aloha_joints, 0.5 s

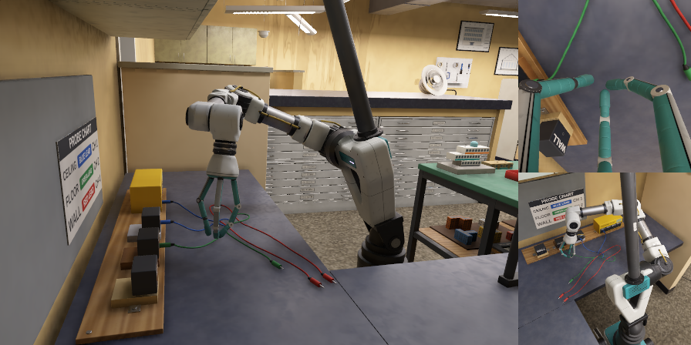R joints 133 10 -99 88 -71 73 117, 576 172 822, 10 20 -97, -76 65 5, 15, tips 0 -24 200, 7 4 200, -7 5 199. Torso joints 105. Base. Camera 624 1034 1223, -17 -95 -26, -99 16 3
[2.327, 0.173, -1.732, 1.534, -1.245, 1.280, 2.037, 0.09, 0.000, -0.024, 0.200, 0.007, 0.004, 0.200, -0.007, 0.005, 0.199, 0.105, 0.000, 0.000, 0.000]

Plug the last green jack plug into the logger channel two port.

[2.276, 0.169, -1.684, 1.590, -1.229, 1.306, 1.702, 0.09, 0.000, -0.024, 0.199, 0.008, 0.005, 0.200, -0.007, 0.004, 0.200, 0.105, 0.000, 0.000, 0.000]
